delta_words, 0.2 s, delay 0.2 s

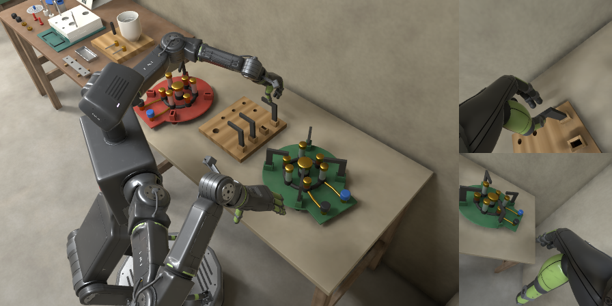R 20 928 584, 0 100 1, 92 -1 40, 96, tips 15 -12 123, 21 106 124, 4 106 125, -13 107 122, -28 104 102. L 114 1091 1222, 1 100 0, -73 1 -69, 20, tips 15 -29 125, 24 -64 125, 6 -64 125, -10 -40 66, -22 -39 60. Base. Camera 2082, -4 76 65, 100 6 0

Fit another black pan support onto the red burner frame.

R tipaway 0 L left 4 down 31 away 4 tipaway 0 close 11t500494500i500505500m500505500r500500499l500500500 B500500500
